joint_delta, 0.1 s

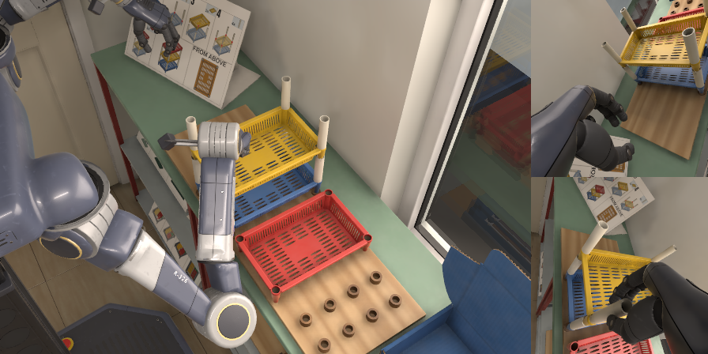R joints 48 51 -64 120 61 -90 0, 409 -97 282, 0 0 -100, 62 78 0, 13, tips 15 31 124, 24 59 126, 6 60 125, -10 43 56, -22 42 51. L joints 75 75 -69 103 91 -78 -19, 457 280 327, 0 0 -100, -73 68 0, 32, tips 15 -23 124, 24 -70 125, 6 -70 125, -10 -40 66, -22 -39 59. Torso joints 676. Base. Camera 37 -785 1215, 36 52 -78, 82 -57 0

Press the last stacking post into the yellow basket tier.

R505490491500490506493487t502522492i498489496m499489495r500499500l501500500 Lt500500500m500500500r500500500l501500500 B500500500
